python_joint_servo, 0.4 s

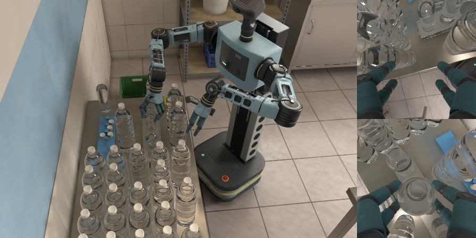R joints 84 33 -86 93 72 -70 122, 575 -63 221, 36 21 -91, 50 -86 0, 50, tips 19 -32 131, 19 34 131, -19 33 131, -19 -33 131. L joints 104 55 -95 122 79 -78 109, 486 161 294, 41 -7 -91, -70 -66 -27, 71, tips 19 43 131, 19 -44 131, -19 -44 131, -19 44 131. Torso joints 681. Base. Camera 1128 911 1371, -41 -56 -72, -81 58 1
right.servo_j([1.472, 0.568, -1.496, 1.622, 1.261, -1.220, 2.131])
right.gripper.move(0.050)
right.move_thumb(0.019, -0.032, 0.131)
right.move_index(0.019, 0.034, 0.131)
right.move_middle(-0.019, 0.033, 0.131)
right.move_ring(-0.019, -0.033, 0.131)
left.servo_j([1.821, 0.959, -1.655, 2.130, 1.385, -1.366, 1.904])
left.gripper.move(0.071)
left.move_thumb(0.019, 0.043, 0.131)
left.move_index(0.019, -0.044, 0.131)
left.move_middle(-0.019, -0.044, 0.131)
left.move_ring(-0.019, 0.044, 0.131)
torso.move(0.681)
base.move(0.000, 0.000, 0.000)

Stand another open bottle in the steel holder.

right.servo_j([1.407, 0.555, -1.521, 1.594, 1.210, -1.161, 2.132])
right.gripper.move(0.034)
right.move_thumb(0.019, -0.023, 0.129)
right.move_index(0.019, 0.020, 0.129)
right.move_middle(-0.019, 0.019, 0.129)
right.move_ring(-0.019, -0.019, 0.128)
left.servo_j([1.821, 0.960, -1.655, 2.132, 1.384, -1.366, 1.905])
left.gripper.move(0.070)
left.move_index(0.019, -0.043, 0.131)
left.move_middle(-0.019, -0.043, 0.131)
